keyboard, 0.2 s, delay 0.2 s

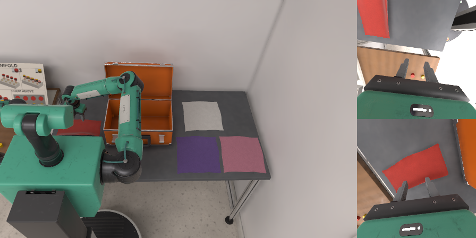R -493 1220 984, -4 100 7, 98 5 -20, 49. L -648 1138 784, 1 100 -1, 2 -1 -100, 42. Base. Camera 1329, 6 77 64, 100 -8 0

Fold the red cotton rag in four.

R> a4 w4 k1 q4 l1
